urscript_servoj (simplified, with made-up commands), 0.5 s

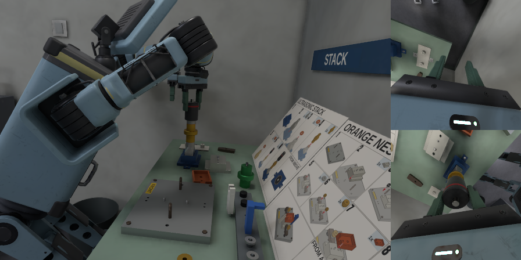R joints 155 8 -102 90 -55 85 143, 441 23 227, 0 0 -100, -92 -40 0, 53. L joints -3 118 48 109 117 -93 22, 439 367 215, -1 0 -100, 27 96 -1, 48. Torso joints 370. Base. Camera 151 -919 393, 30 92 -25, 95 -30 5
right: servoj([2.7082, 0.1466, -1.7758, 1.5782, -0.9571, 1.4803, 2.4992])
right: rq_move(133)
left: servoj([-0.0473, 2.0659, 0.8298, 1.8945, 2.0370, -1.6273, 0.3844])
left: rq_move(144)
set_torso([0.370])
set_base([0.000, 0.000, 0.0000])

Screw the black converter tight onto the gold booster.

right: servoj([2.7119, 0.1462, -1.7806, 1.5783, -0.9534, 1.4768, 2.5241])
right: rq_move(98)
